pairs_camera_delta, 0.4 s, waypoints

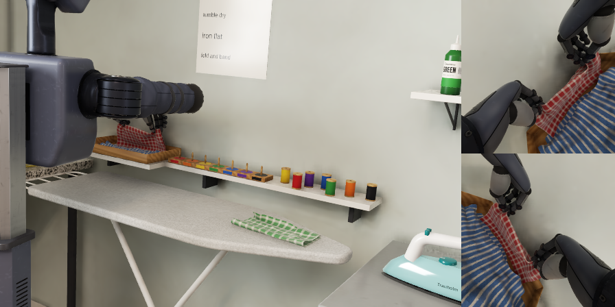R -294 -89 2104, 16 84 52, 6 -53 84, 0, tips 17 49 121, 23 57 126, 5 52 124, -13 49 122, -28 50 110. L -429 -115 2186, 16 84 52, -72 46 -52, 0, tips 16 -52 119, 24 -57 126, 5 -56 126, -13 -50 122, -28 -52 109. Base. Camera 1403, 7 -98 -19

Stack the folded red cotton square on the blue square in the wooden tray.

R: position x=-31 y=+41 z=-37 rotation rx=-13.1 ry=-2.4 rz=+7.7 thumb thumb_x=+3 thumb_y=+30 thumb_z=-19 index index_x=-4 index_y=-25 index_z=-12 middle middle_x=+0 middle_y=-8 middle_z=-4 ring ring_x=+0 ring_y=+0 ring_z=+0 little little_x=+0 little_y=+0 little_z=+0 | L: position x=-31 y=+41 z=-37 rotation rx=-12.9 ry=-2.5 rz=+7.7 thumb thumb_x=+4 thumb_y=-24 thumb_z=-16 index index_x=-4 index_y=+24 index_z=-11 middle middle_x=+0 middle_y=+12 middle_z=-7 ring ring_x=+0 ring_y=+0 ring_z=+0 little little_x=+0 little_y=+0 little_z=+0 | base forward=+0 left=+0 turn_left=+0.0
